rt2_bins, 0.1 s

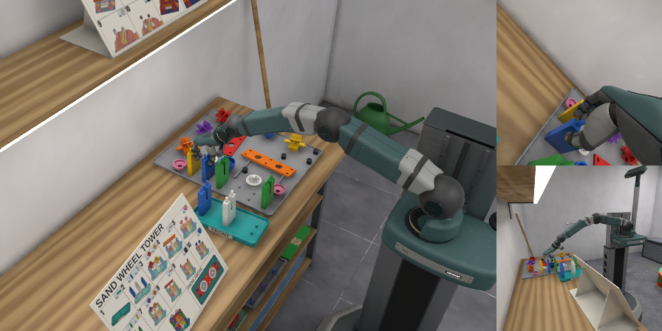R 54 -783 110, -5 -8 -100, 4 -100 7, 33, tips 15 23 124, 21 71 126, 4 71 125. Base. Camera 1174 101 1332, -64 -40 -66, -55 83 3

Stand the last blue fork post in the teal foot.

0 128 128 128 128 128 128 167 128 128 128 128 128 128 128 128 128 128 128 128
